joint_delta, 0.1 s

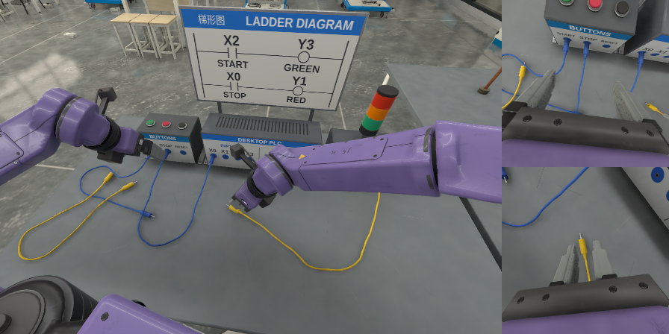R joints 132 -5 52 100 131 27 -10, 420 163 861, 13 47 -87, 97 -26 0, 26. L joints 85 109 110 135 57 91 11, 410 422 954, 49 9 -87, 17 -98 0, 94. Torso joints 638. Base. Head 20 48. Camera 124 27 1352, 63 22 -75, 33 -94 0

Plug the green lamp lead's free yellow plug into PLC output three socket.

R477489505486500497474500 L500500500500501500500500 B500500500
